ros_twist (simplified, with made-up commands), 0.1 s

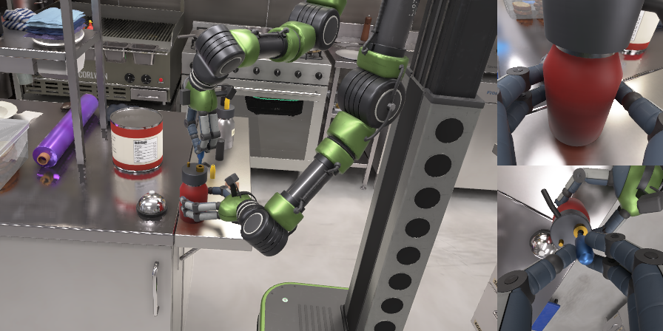R 446 199 197, -4 5 -100, -64 77 6, 6, tips 0 -11 144, 12 13 146, -12 11 145. L 452 199 57, 88 -44 -17, -45 -89 0, 57, tips 0 38 145, 12 -36 146, -12 -36 146. Base. Camera 330 1110 652, 0 -88 -48, -99 -5 9

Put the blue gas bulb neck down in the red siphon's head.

right_twist: {linear: {x: 0.004, y: 0.003, z: -0.013}, angular: {x: 0.05, y: 0.04, z: -0.03}}
right_gripper: {position: 0.000}
right_thumb: {thumb_x: 0.000, thumb_y: 0.000, thumb_z: 0.000}
right_index: {index_x: 0.000, index_y: 0.000, index_z: 0.000}
right_middle: {middle_x: 0.000, middle_y: 0.000, middle_z: 0.000}
left_twist: {linear: {x: 0.000, y: 0.000, z: 0.000}, angular: {x: 0.00, y: 0.00, z: 0.00}}
left_gripper: {position: 0.042}
left_thumb: {thumb_x: 0.000, thumb_y: 0.000, thumb_z: 0.000}
left_index: {index_x: 0.000, index_y: 0.000, index_z: 0.000}
left_middle: {middle_x: 0.000, middle_y: 0.000, middle_z: 0.000}
cmd_vel: {linear: {x: 0.000, y: 0.000}, angular: {z: 0.00}}
